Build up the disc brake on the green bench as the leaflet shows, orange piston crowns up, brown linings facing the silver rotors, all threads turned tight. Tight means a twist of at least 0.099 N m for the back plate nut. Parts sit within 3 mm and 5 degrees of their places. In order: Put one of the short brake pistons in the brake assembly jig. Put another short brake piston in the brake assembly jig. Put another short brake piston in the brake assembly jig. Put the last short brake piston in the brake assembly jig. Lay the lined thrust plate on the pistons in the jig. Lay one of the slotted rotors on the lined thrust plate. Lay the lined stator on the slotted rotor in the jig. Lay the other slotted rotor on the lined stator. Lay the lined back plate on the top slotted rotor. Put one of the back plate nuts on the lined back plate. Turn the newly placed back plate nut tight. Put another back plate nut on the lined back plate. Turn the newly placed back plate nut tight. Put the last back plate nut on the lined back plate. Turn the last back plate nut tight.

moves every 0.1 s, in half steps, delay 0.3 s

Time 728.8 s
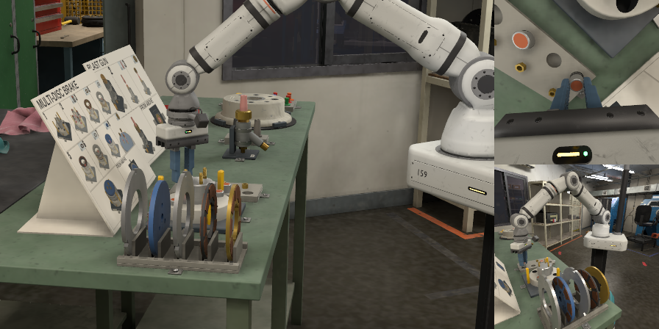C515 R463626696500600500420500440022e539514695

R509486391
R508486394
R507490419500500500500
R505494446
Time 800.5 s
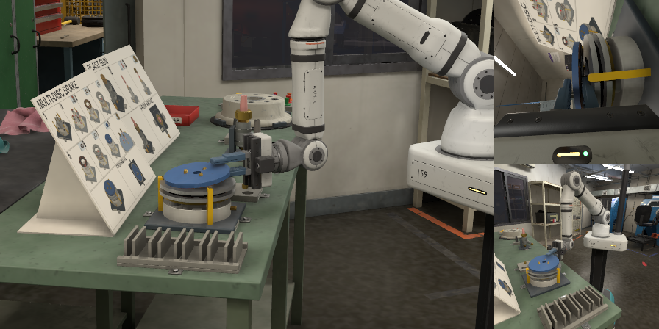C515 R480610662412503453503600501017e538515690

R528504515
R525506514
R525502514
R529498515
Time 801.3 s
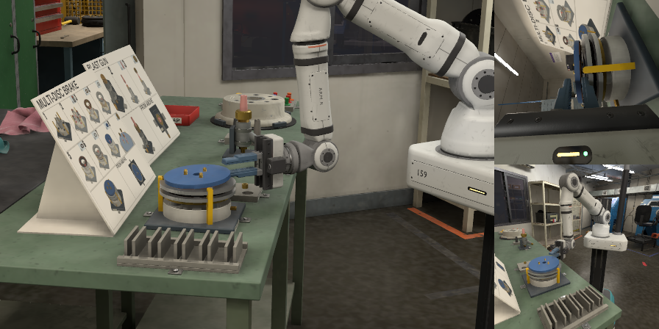C515 R487611666411502454502600501016e537516693

R507472505518474514500
R509480509531458523500
R509490513545440532500
R513498518554426538500
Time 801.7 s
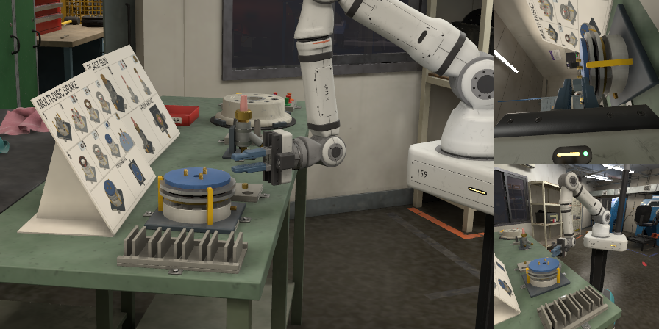C515 R491608668413502451500600503016e539514697

R518504522560420540500
R518506527561418542500
R516508528561418542500
R515512531561418542500
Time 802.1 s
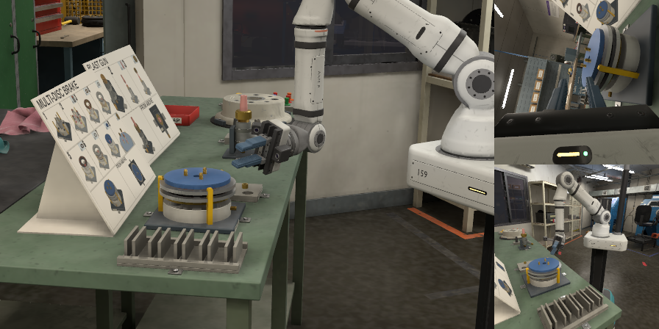C515 R493606670437504423475593526030e543511713

R514514533560418544500
R513514536556418546500
R513518536548418548500
R510520538544416550500
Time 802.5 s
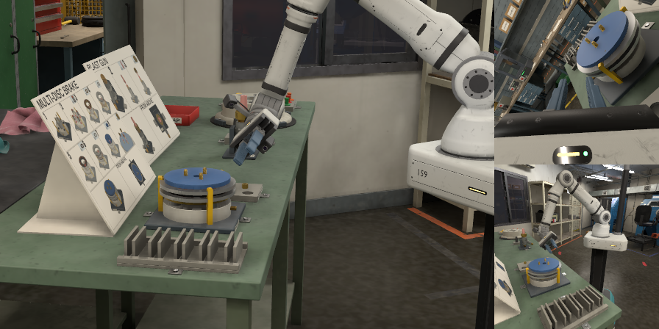C515 R497607675483530406433566533030e548507718

R508522539541414551500
R505522538539414552500
R503522538537414553500
R499522538537414553500
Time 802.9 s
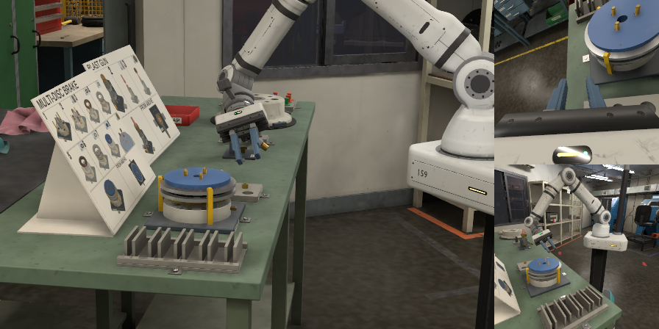C515 R500611683518561423405530502030e548504713

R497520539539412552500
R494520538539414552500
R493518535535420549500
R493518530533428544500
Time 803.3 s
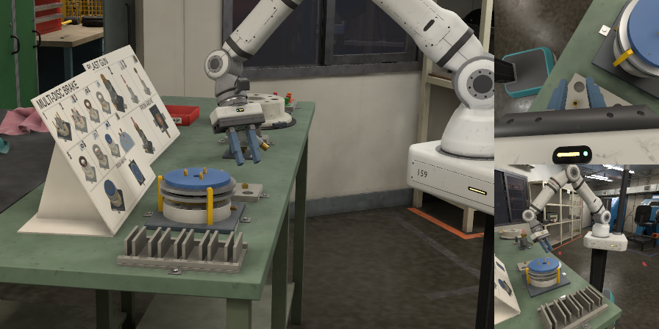C515 R500616691526587457414501449030e551500706

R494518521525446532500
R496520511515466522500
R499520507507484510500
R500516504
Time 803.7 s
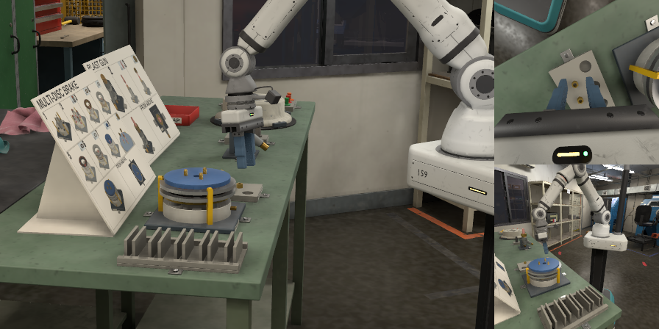C515 R499620699508599492456496410030e557493699

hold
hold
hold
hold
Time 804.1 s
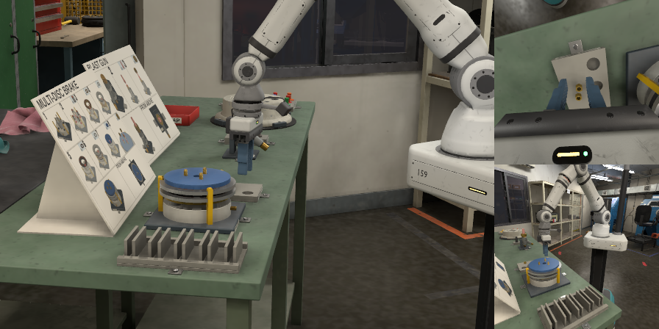C515 R498623700499600499472499404030e557492698

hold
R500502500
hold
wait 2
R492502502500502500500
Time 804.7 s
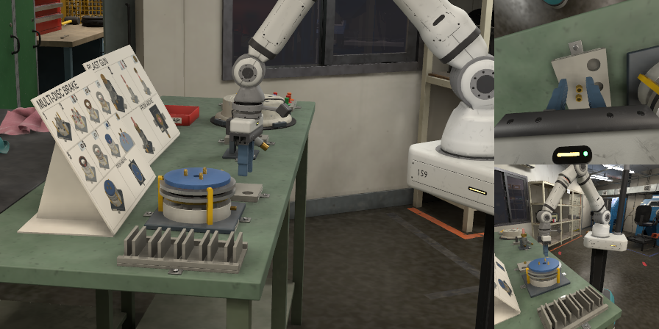C515 R498624700499600499471499404030e557492698

R483504502502504499500
R471510505501506497500
R465514506501508497500
R470524506500508500500
R481528503
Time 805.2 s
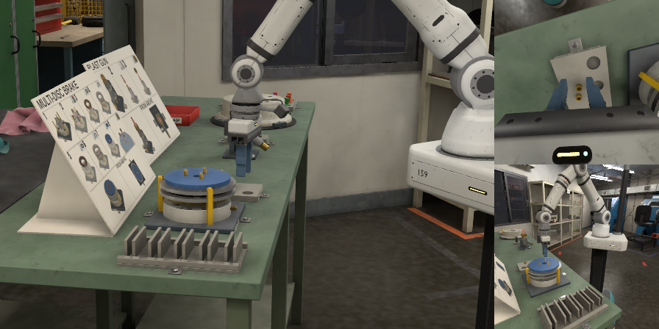C515 R497625701499600500470499405030e556493698

R494526501500502500500
R498516501
R500510500
hold
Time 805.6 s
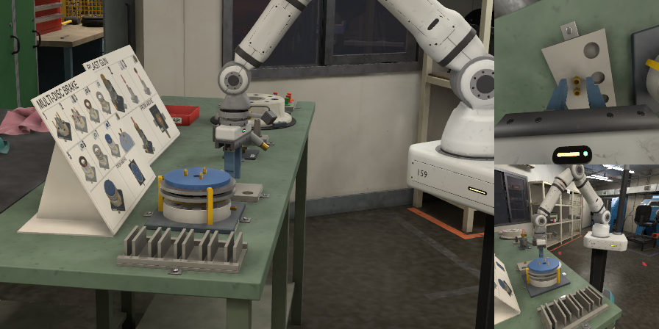C515 R491629702500600500466500406030e551499698

hold
R500498500500500500470
hold
hold
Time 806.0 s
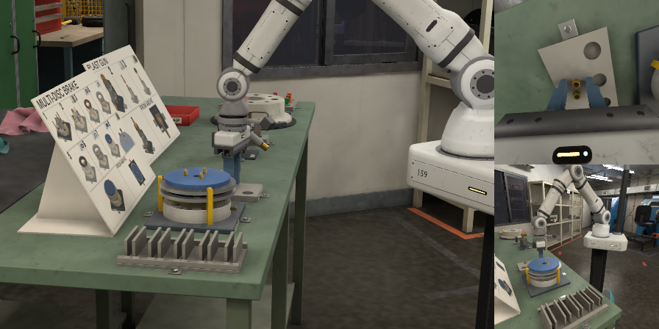C515 R491631702500600500465500406030e549500698

hold
hold
hold
hold
hold
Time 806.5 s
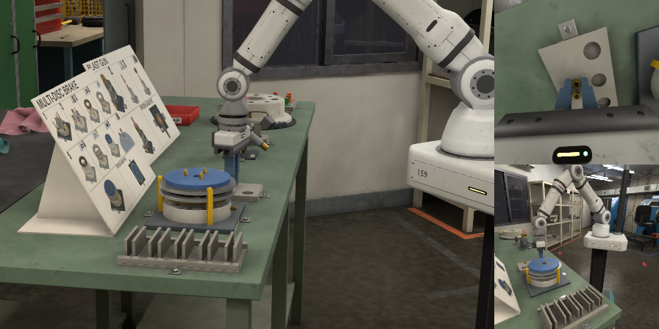C515 R491631702500600500465500406013e549500698

R500494500
R500488500500498500500
R498478492500484500500
R495470480500466500500
R489460463503436501500
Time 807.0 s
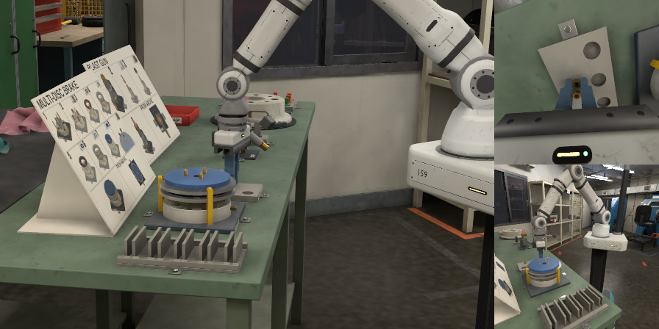C515 R491631702500600500465500406012e549500698

R482454451503412501500
R481450443503400501500
R481452443501396502500
R481452443501396502500
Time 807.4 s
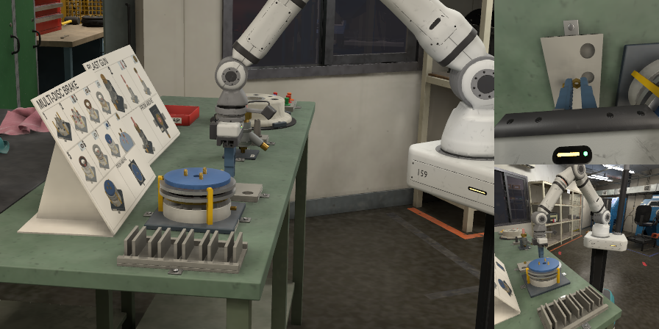C515 R489624696500600501497501400012e552497696

R483456442502396499500
R481462438503396501500
R481468438503396501500
R480472441501396502500
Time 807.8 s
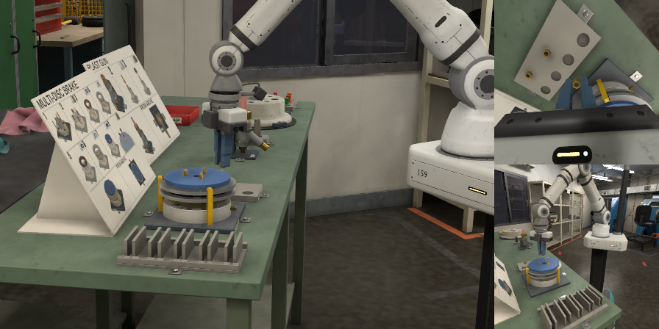C515 R485614685498600501564502423012e555494690

R480474441500396500500
R482478440502396499500
R483478442503402501500
R487484455501424502500
